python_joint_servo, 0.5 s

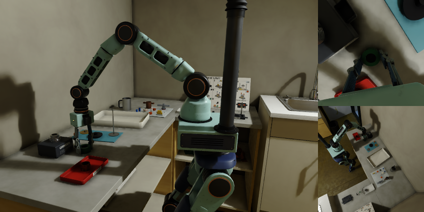R joints 4 49 1 93 -2 38 -151, 565 -26 24, 0 0 -100, -51 -86 0, 56. Torso joints 377. Camera 81 944 494, 11 -96 -24, -99 -12 1
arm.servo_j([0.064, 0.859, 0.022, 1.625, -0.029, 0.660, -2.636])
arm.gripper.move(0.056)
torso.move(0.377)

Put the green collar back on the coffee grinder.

arm.servo_j([0.067, 0.828, 0.026, 1.630, -0.032, 0.686, -2.635])
arm.gripper.move(0.042)
